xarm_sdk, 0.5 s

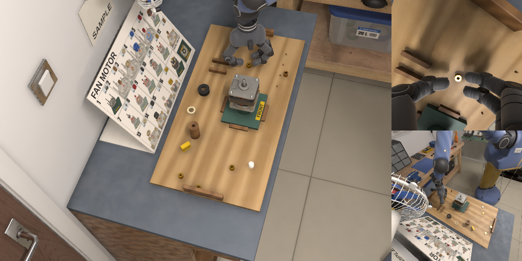R 449 -884 38, 0 0 -100, -97 23 0, 26, tips 0 -25 159, 15 23 160, -15 23 160. Base. Camera 862 11 1330, -11 -49 -87, -92 37 -10
arm.set_servo_cartesian([449.3, -884.5, 38.2, 179.8, 0.0, -103.0])
arm.set_gripper_position(147)
arm.move_thumb(0.0, -25.4, 158.9)
arm.move_index(15.2, 23.5, 160.4)
arm.move_middle(-15.2, 23.5, 159.9)
base.move(0.0, 0.0, 0.0)

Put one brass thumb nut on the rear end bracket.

arm.set_servo_cartesian([450.1, -885.2, 14.0, 179.8, 0.1, -103.0])
arm.set_gripper_position(146)
arm.move_thumb(0.0, -25.8, 158.3)
arm.move_index(15.2, 23.1, 160.3)
arm.move_middle(-15.2, 23.3, 160.0)
